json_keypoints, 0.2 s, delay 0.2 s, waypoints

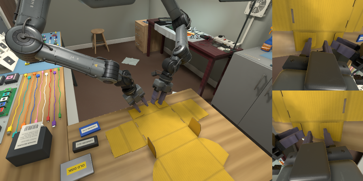R 410 -37 884, 22 39 -89, 0 -91 -41, 40. L 420 53 884, 14 -43 -89, -17 -90 41, 40. Base. Camera 847 -343 1437, -66 40 -64, 53 85 0
{"right": {"points": [383.6, -83.9, 991.0, 410.4, -9.1, 896.2, 410.1, -64.0, 871.8]}, "left": {"points": [403.6, 104.5, 990.5, 414.9, 25.6, 895.9, 425.4, 79.6, 871.3]}, "base": [0.0, 0.0, 0.000]}

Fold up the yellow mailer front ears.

{"right": {"points": [382.9, -106.9, 1022.4, 409.8, -28.4, 929.3, 409.5, -90.4, 901.7]}, "left": {"points": [406.8, 125.9, 1021.8, 417.5, 43.3, 928.9, 429.3, 104.3, 901.0]}, "base": [0.3, -0.5, 0.001]}
